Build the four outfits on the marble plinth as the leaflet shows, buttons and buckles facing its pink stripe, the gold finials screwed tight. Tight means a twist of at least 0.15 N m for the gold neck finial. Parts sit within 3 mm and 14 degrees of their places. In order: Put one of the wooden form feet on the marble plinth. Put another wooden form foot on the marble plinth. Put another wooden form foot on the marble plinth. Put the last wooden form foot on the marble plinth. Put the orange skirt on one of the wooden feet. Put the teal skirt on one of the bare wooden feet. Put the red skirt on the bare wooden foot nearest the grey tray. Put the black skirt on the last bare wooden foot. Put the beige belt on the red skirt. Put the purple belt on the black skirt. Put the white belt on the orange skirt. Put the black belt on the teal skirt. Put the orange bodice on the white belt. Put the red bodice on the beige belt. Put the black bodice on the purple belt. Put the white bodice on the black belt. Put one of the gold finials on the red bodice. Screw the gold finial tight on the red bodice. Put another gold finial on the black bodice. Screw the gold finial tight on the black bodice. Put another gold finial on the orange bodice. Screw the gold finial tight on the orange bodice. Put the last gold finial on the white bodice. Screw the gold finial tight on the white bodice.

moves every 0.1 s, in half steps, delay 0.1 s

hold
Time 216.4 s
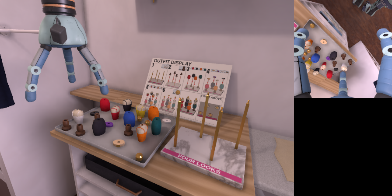C521 R458529344500600501401500515142t500418647i571541647m429541647e400447280

R500494500
R500484502e500484500
R500480502e502476500
R502488502e502478500
hold
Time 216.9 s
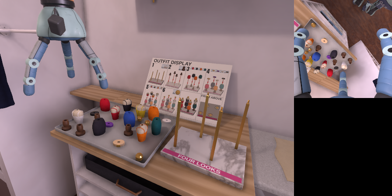C521 R457526344500600501401500515142t500418647i571541647m429541647e400444280

hold
hold
hold
R500500502
B501499500
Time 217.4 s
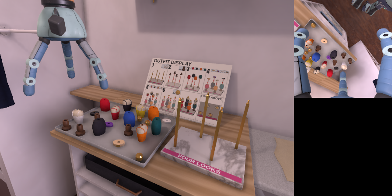C521 R458526344500600501401500515142t500418647i571541647m429541647e401443280

B504494500
B507488501
B511482501
B514476502
B517472502
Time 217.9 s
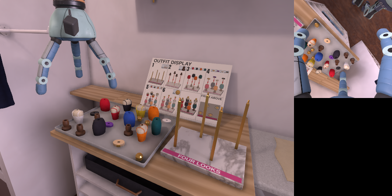C521 R464526347501600501401500515142t500418647i571541647m429541647e406443282

B519469502
B520466502
B520465502
B520466502
B520468502
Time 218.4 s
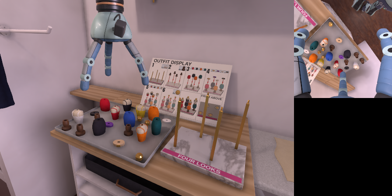C521 R483526355500600501401500514142t500418647i571541647m429541647e424443290

B518470502
B516474502
B512479502
B509485501
B506491501
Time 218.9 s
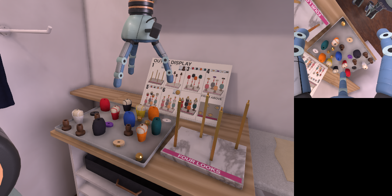C521 R498526362500600501401500513142t500418647i571541647m429541647e441443297

hold
hold
hold
hold
hold
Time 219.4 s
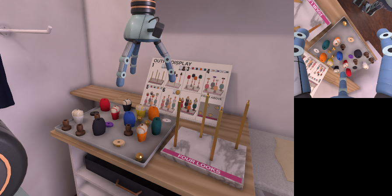C521 R499526363500600501401500513142t500418647i571541647m429541647e443443298

hold
hold
R498502502t500501500i499500500m501500500
R493514516500504500500t500512500i490494500m510494500
R488530531500512500500
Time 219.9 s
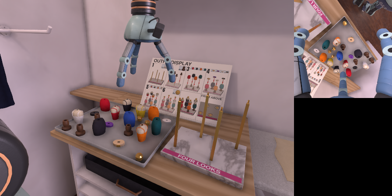C521 R499526363500600501401500514142t500419647i570540647m430540647e443443298

R481548549500532500500t500510499i491495499m509495499
R475560561500554500500t500507499i491495499m509495499
R472566565500566500500t500506500i490495500m510495500
R474566563502570500500t500505500i490494500m510494500
R475568561502572500500t500506500i489494500m511494500
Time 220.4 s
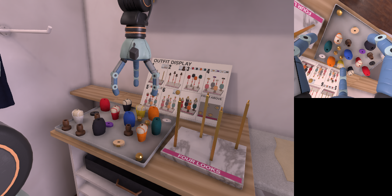C521 R493541378500600500416500554109t500435647i553531647m447531647e450445307

R477570557502572500500t500507500i490494500m510494500
R477572555502572500500t500508500i490494500m510494500
R479574551502568500500t500508500i490494500m510494500
R481578545502558500500t500509500i490494500m510494500
R486578535500544500500t500509500i490494500m510494500
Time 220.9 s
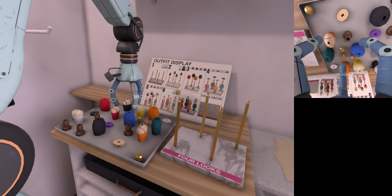C521 R486561393500600500466500594078t500446646i538522647m462522647e456450324

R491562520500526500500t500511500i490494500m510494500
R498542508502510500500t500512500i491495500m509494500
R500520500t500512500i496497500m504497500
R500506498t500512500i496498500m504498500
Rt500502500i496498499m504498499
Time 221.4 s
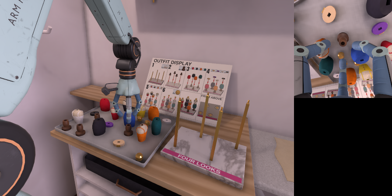C521 R485574397500600500482500598048t500464647i526515647m474515647e459455334

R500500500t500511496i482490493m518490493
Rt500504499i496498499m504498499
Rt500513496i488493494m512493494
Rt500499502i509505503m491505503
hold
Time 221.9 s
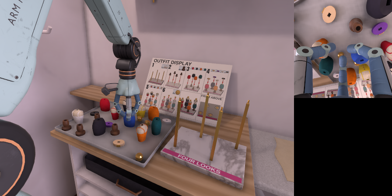C521 R485574397500600500482500598021t500476644i514508642m486508642e459455334

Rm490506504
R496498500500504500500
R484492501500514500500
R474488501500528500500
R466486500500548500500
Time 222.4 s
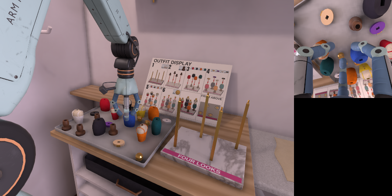C521 R483572397500600500489500599040t500472646i524514646m476514646e458455334

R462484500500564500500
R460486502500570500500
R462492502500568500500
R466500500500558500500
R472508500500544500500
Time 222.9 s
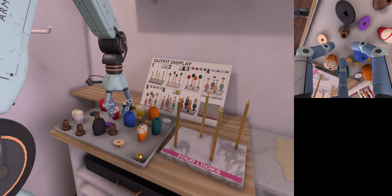C521 R472569397500600500546500589040t500472646i524514646m476514646e454453331

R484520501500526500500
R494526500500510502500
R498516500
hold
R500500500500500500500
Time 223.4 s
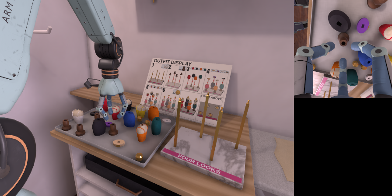C521 R469574397500600500561500579040t500472646i524514646m476514646e453454333

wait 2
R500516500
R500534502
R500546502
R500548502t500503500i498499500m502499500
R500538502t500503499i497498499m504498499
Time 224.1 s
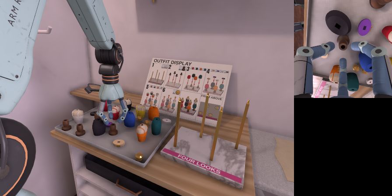C521 R469580397500600500561500579040t500472646i524514646m476514646e454456337

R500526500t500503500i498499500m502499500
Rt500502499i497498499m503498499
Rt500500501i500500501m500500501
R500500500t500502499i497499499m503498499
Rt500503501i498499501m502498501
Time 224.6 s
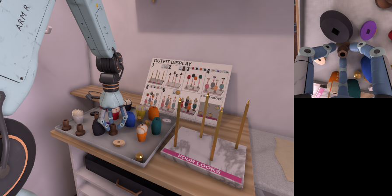C521 R469586397500600500561500579033t500475646i521512646m479512646e455458341

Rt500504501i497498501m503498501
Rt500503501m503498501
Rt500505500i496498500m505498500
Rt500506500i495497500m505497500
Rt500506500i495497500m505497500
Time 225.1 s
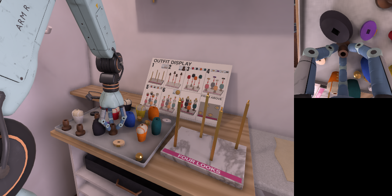C521 R469586397500600500561500579023t500481647i518510647m483510647e455458341

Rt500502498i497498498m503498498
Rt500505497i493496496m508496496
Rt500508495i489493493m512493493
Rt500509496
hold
